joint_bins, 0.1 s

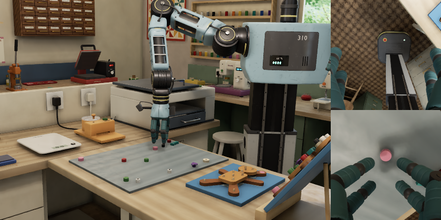R joints 33 123 -84 130 -96 38 19, 193 -475 54, 0 0 -100, -99 12 0, 28, tips 19 -22 131, 19 22 131, -19 22 131, -19 -23 131. L joints 110 39 -83 109 -69 103 -16, 396 112 349, 0 0 -100, 0 -100 0, 112, tips 19 66 131, 19 -66 131, -19 -66 131, -19 66 131. Torso joints 803. Base. Camera 1587 -415 455, -98 -3 -21, -3 100 2

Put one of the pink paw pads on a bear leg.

127 124 126 126 124 126 132 65 128 128 128 128 128 128 128 128 128 128 128 128 128 128 128 128 128 128 128 255 128 128 128 128 128 128 128 128 128 128 128 128 128 128 128 128
